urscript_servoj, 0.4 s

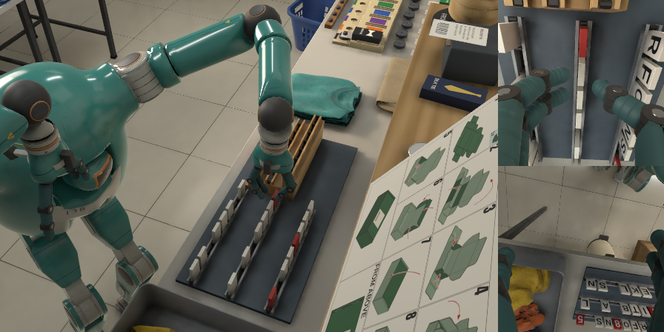R joints 137 67 -60 125 131 -100 -29, 304 -109 250, -1 0 -100, -59 81 1, 126, tips 0 -75 146, 12 74 147, -12 74 147. L joints 133 86 -102 109 -71 82 68, 479 285 99, -1 0 -100, 93 37 -1, 21, tips 0 20 146, 12 -18 147, -12 -18 147. Torso joints 388. Camera 992 -318 963, -50 51 -70, 72 70 0
servoj([2.3984, 1.1689, -1.0518, 2.1824, 2.2940, -1.7532, -0.5105]) # right
rq_move(0) # right
set_thumb([0.000, -0.075, 0.146]) # right
set_index([0.012, 0.074, 0.147]) # right
set_middle([-0.012, 0.074, 0.147]) # right
servoj([2.3262, 1.4983, -1.7770, 1.9041, -1.2353, 1.4327, 1.1938]) # left
rq_move(213) # left
set_thumb([0.000, 0.020, 0.146]) # left
set_index([0.012, -0.018, 0.147]) # left
set_middle([-0.012, -0.018, 0.147]) # left
set_torso([0.388])

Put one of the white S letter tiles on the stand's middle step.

servoj([2.3968, 1.1693, -1.0523, 2.1830, 2.2933, -1.7518, -0.5113]) # right
servoj([2.2868, 1.1834, -1.7702, 1.5724, -1.2077, 1.3968, 1.1660]) # left
